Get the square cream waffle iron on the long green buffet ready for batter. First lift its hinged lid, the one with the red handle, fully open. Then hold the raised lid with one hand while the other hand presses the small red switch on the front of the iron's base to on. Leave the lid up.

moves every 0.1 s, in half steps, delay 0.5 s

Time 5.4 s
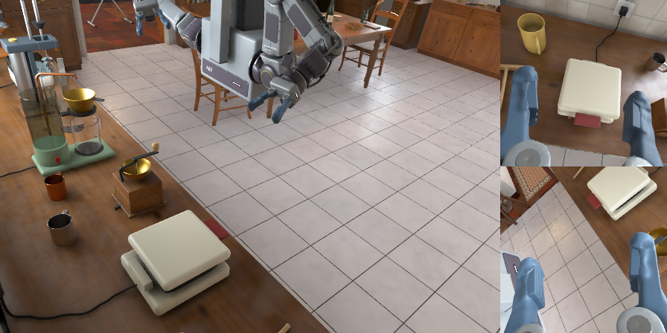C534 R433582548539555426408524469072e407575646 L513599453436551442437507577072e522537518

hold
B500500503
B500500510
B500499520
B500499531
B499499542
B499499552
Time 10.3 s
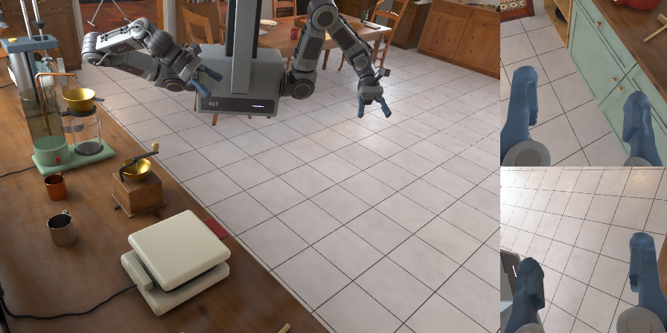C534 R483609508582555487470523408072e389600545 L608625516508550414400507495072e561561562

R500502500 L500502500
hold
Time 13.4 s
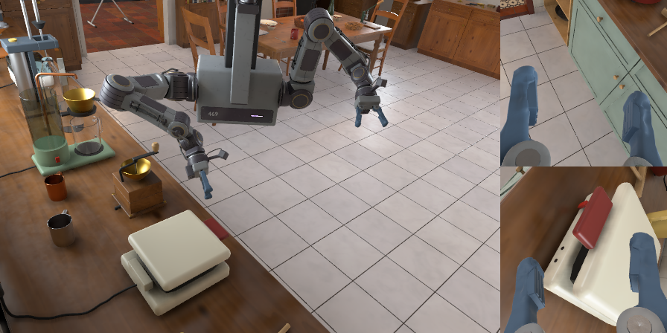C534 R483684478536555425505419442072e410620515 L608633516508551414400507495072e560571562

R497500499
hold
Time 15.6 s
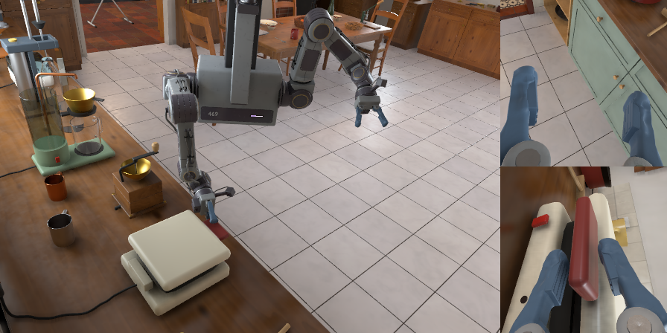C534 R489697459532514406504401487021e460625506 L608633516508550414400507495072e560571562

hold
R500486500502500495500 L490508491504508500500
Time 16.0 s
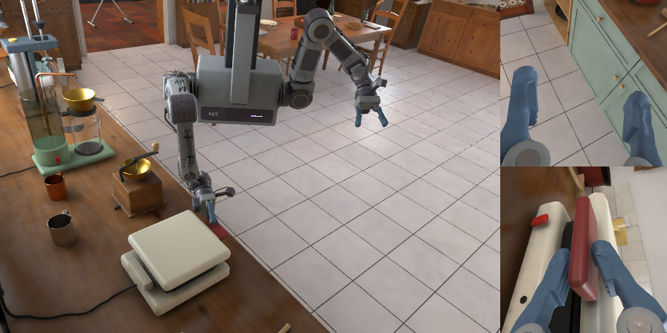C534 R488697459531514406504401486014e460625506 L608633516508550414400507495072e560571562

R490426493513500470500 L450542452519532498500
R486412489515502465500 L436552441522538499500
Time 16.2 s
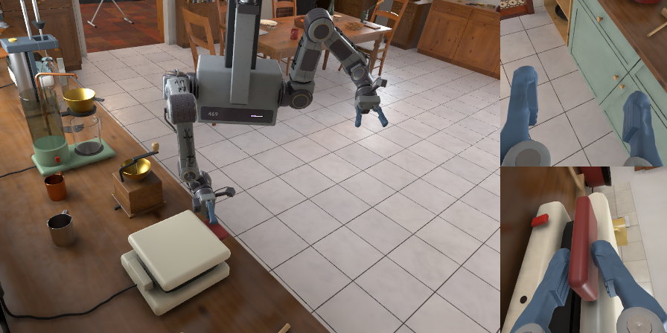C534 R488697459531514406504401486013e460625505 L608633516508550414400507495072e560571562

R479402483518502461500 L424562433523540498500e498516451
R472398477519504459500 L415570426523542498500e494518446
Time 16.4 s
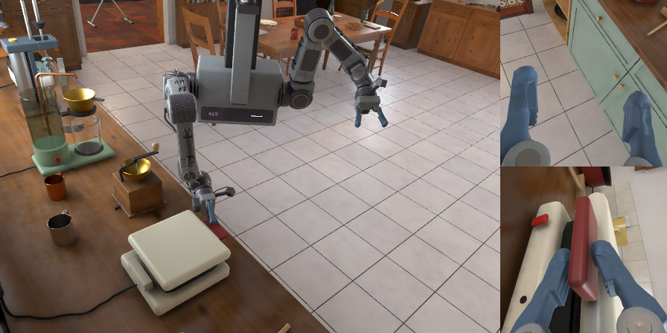C534 R488697459531515406504401486013e460625505 L607633515507551414400507496072e560571562

R466396473520504456500 L409574424521542497500e488524438
R459396468520506456500 L402578423519540498500
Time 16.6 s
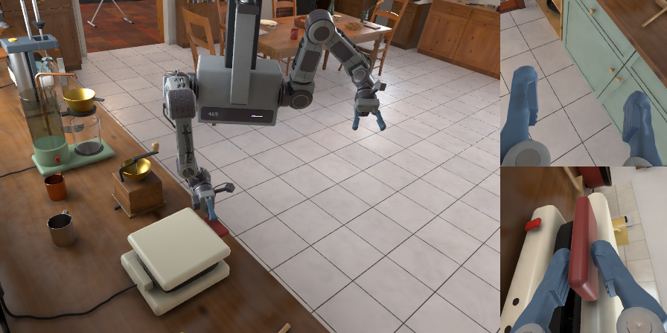C534 R488693459532516407498402483013e459622506 L605635512501555416400507503072e561571560

R455398463520506456500 L400580426517538499460
R448404457523508457500 L396582428514534498460e473538433
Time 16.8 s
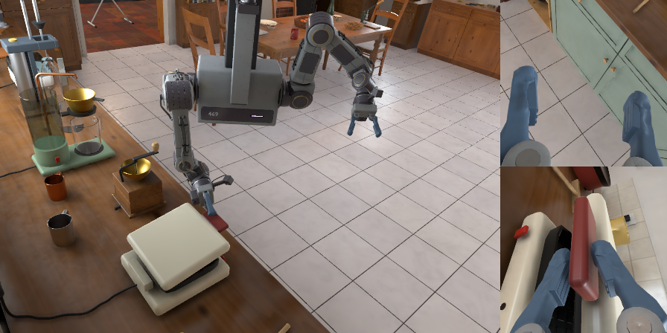C534 R487686458534517407489403478013e457616507 L600639508493560420401507514072e560572556

R443408455523508457500 L395582431513532499460e476534445
R438414449523510459500 L396580432511528500460e477534453
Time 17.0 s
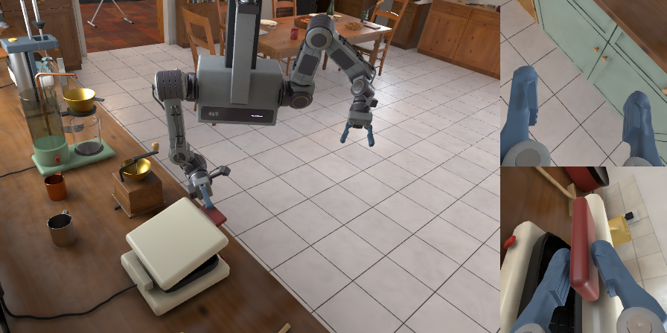C534 R486679457535519408478406473013e451609509 L594645502485564425403506525072e560574552

R433418447523510459500 L394580433509526500460e472538451
R428424442523510459500 L393578436508524499460e467544449
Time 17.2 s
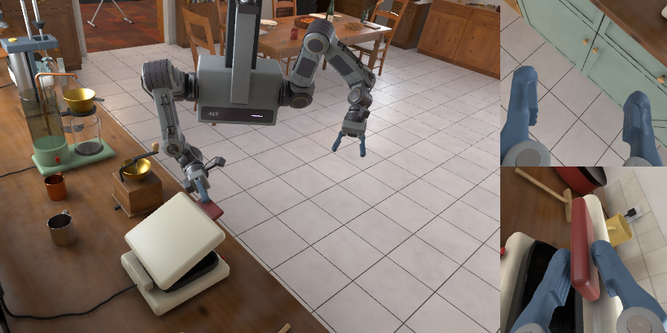C534 R483671455537519409467411468013e442603511 L586651496477568431407506536072e559576547

R425430439523510459500 L391580437506522499460e474542452
R421438436523512459500 L392580439504520500465e486540458
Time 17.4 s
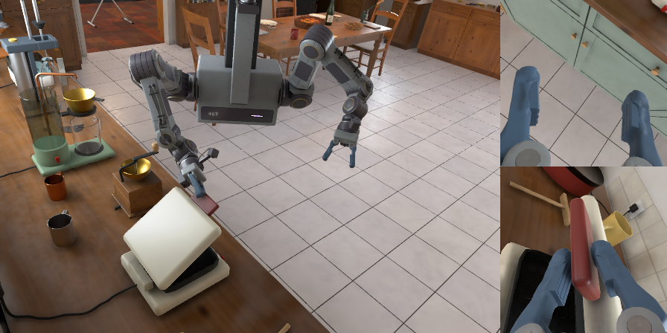C534 R479664452538521410456418463013e433599515 L578657491472571436411504545066e557579541

R419446435524512461500 L392580439501518502500e491542460
R415454433524514461500 L392578439499516503500e495546459
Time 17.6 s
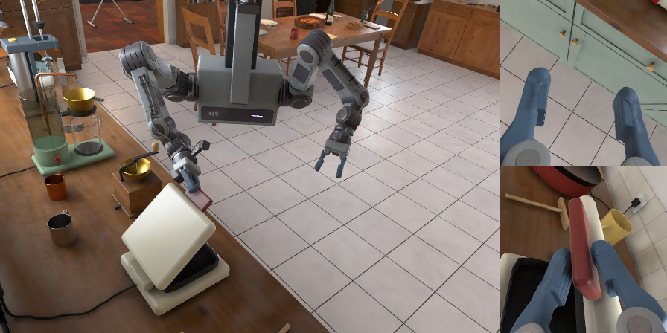C534 R475657449538522410447426459013e426595520 L570663486467573441414503551049e555581537

R413460431525514463500 L392578439497512503500e497550458
R410470430525514463500 L394578438497510503500e503554457
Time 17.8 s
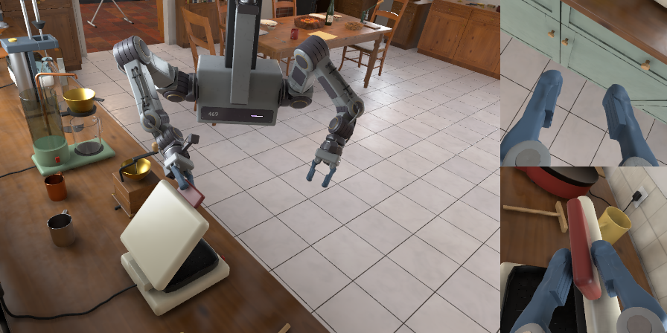C534 R470651445539524411438435455013e421593524 L562670481463575445418502557031e553585533

R410476430527514462500 L394578438495508504500e498564455
R409486429528514464500 L395578437493506505500e502572455
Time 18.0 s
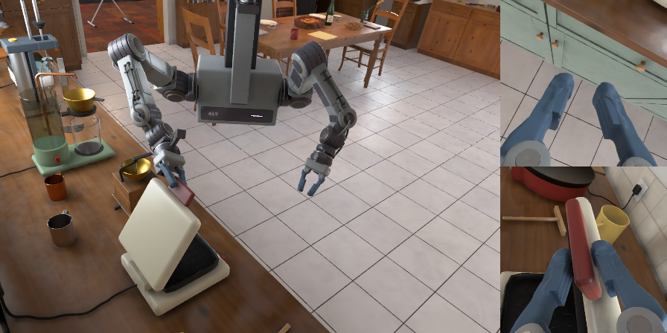C534 R465646440540525412431446453013e417593527 L554676476460576448421501561013e551588529

R409492429528514464500 L395578435490502507500e502580455
R408500427528514466500 L396578434488498508500e502590455
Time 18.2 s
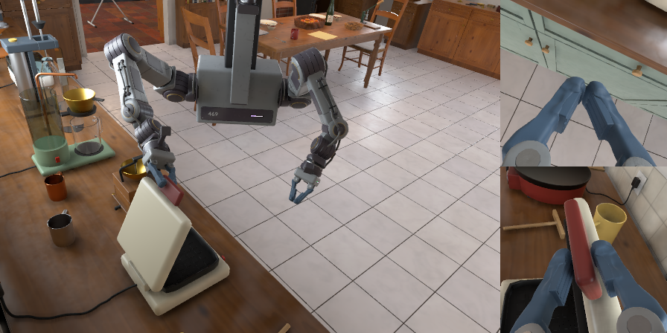C534 R459643435541527413424457451013e414594528 L545682472457575450424500565000e551591526

R409508429528514466500 L398578434487496510500e499600459
R416514434527514468500 L406574437485492511500e495604465
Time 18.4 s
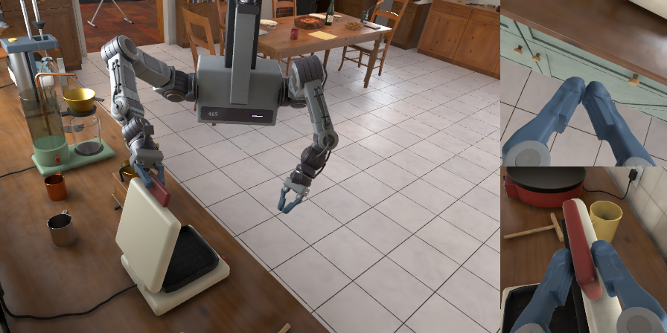C534 R452640430541529414419468451013e411595528 L537689467455575451426500567000e551596523

R424518442525514472500 L417568441485490511500e490606472
R438518453521512478500 L432556451487490510500e494592481
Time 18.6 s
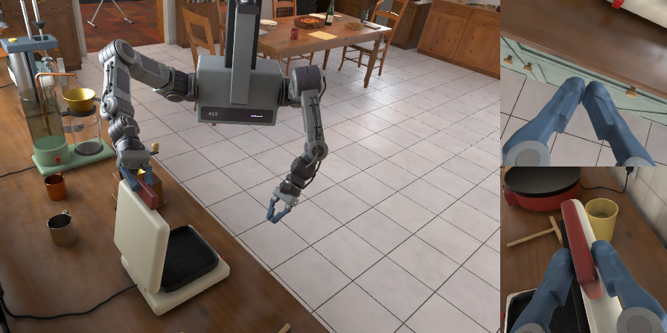C534 R446638425542531415415481451014e410598527 L529695462453573451427499569000e550601519

R451518463517510484500 L448544462489490509500e499578487
R467514475 L469528474
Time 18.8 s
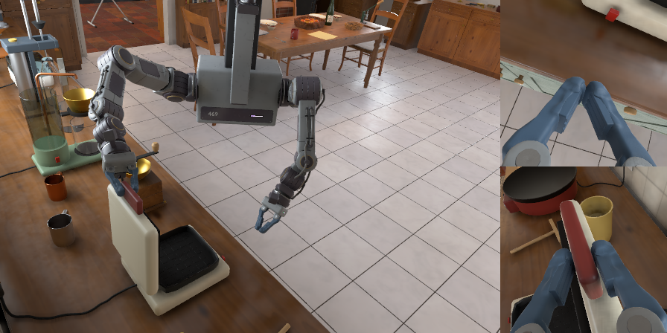C534 R439638419543534416413493452014e409602525 L521701458452571449427500569000e551608516

R479510487505508496500 L485516487
R489506494
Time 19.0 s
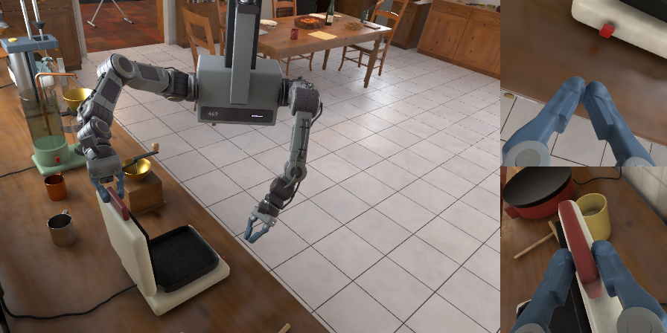C534 R433639414545536418411505454014e409607521 L513707453450568446426500568000e550616513

hold
hold
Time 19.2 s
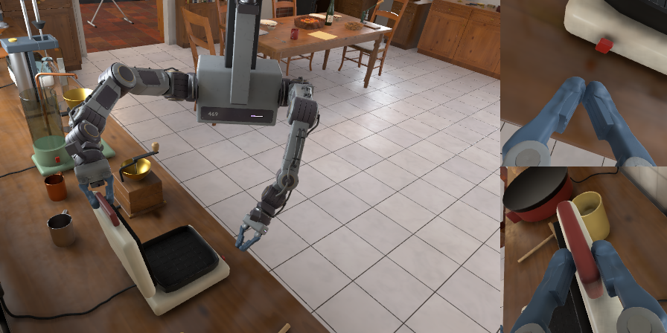C534 R428640411546538419411513456014e410612518 L508711449450564442425500566000e550623511

L491502495498498501500
L482502488
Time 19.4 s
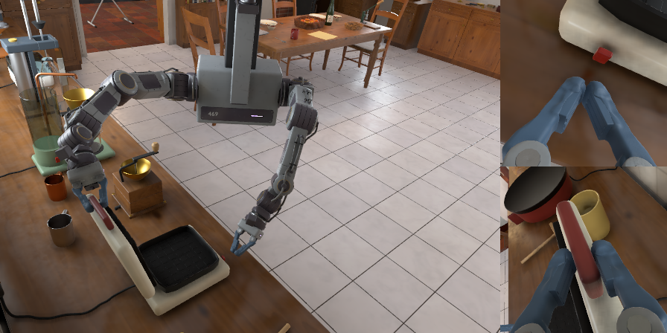C534 R426641409547538420412518457014e412617515 L505713447450562440423500564000e550629510

L474502485
L476500485
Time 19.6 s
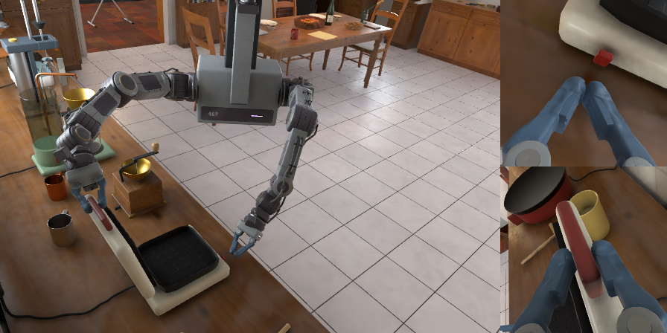C534 R426641409547538420412518457014e412618514 L505714446450562440423500564000e550630510

L478498486e496514500
L483494486e500510500
L484496489e501506497
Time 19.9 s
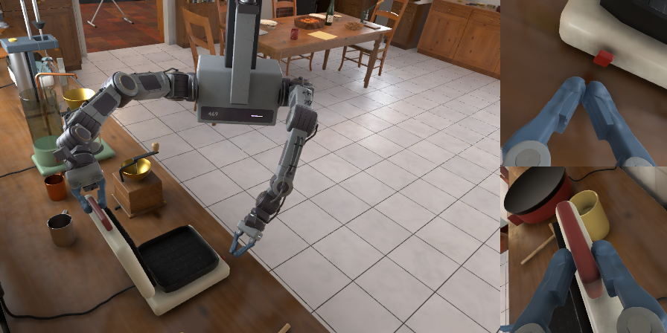C534 R426641409547538420412518457014e412618514 L505714446450562439423500564000e550630510

L488496492e500506500
hold
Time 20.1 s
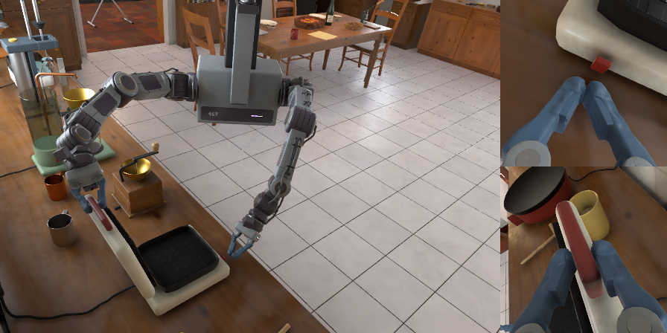C534 R426641409547538420412518457014e412618514 L503714445450561439423500563000e549631510

hold
hold
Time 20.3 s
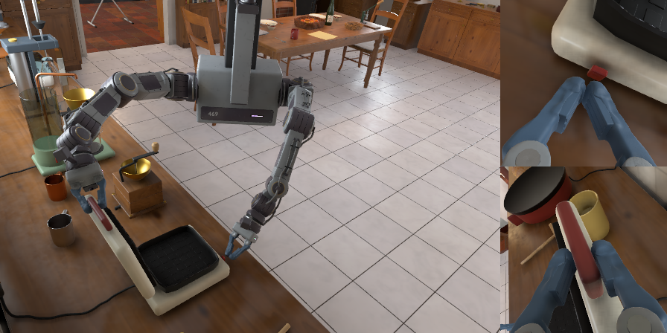C534 R426641409547538420412518457014e412618514 L501714444450561439422500563000e548632510

hold
R495504498501506502540 L509498509
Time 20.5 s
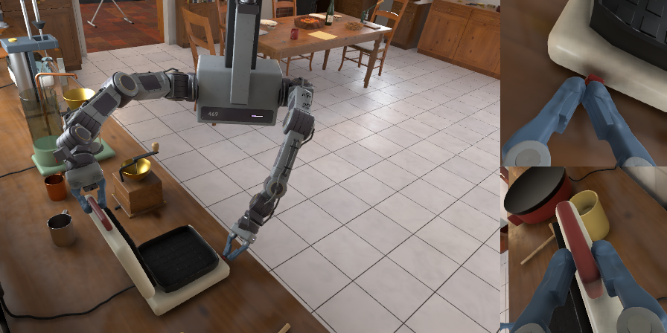C534 R426641409547538420411518457014e412618514 L500714443450561439423500563000e548633510

R493504499501506502540 L520494522
R493504499501506502540 L536482537
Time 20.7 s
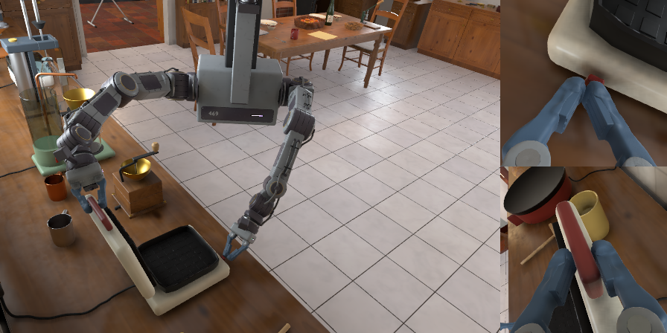C534 R426641409546538420411518457014e412618514 L500713442450561439422500563000e548633510

R496500500501504502540 L546468545500500500540
R492496508500502500540 L548454549500500500540
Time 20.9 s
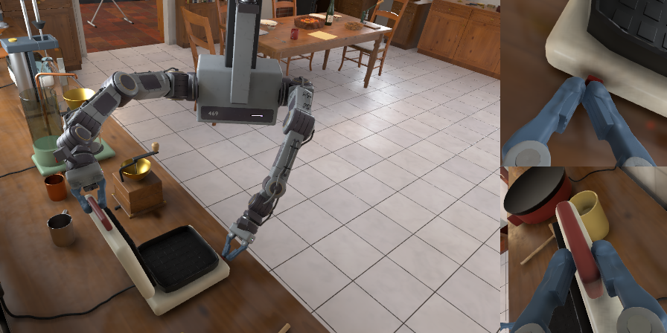C534 R426641409546538420411518457014e412618514 L499713442450561439422500563000e548634510

R480490520500502500538 L543444549500500500540
R467480539 L536436547502500499540
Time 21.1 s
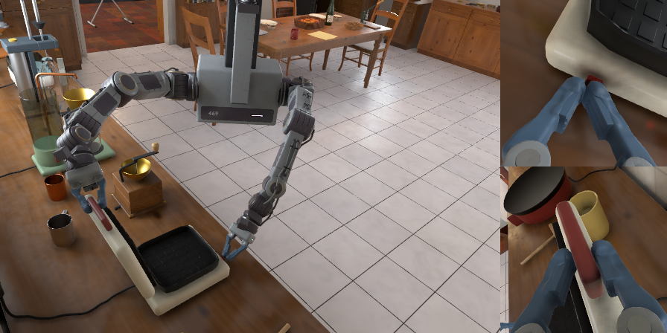C534 R426641409546538420411518457014e412618514 L499713442450561439422500563000e548633510

R456470554 L531430545502500499540
R453458571 L528426542500500500540e522416530
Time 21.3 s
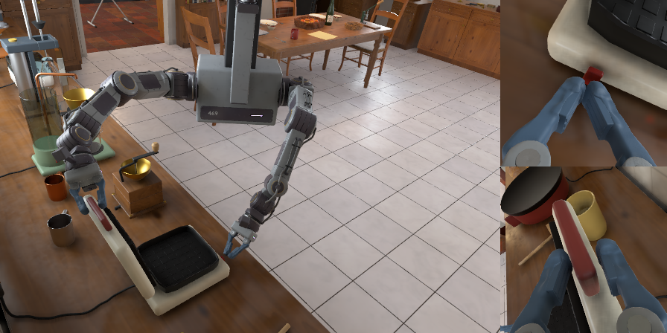C534 R425642409545539419411518459025e412617515 L501712445450561439422500563000e550631510

R457452585 L527424541500500500540
R471448587 L523426536501500502534
